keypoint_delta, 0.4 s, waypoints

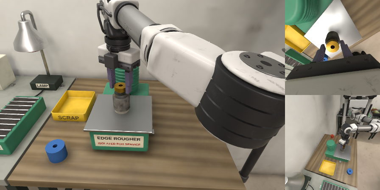R -62 291 487, 0 100 0, 86 0 -50, 48. Base. Camera 480, 1 55 84, 100 -2 0

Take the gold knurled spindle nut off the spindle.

R500500500542499477458499524 B500500500
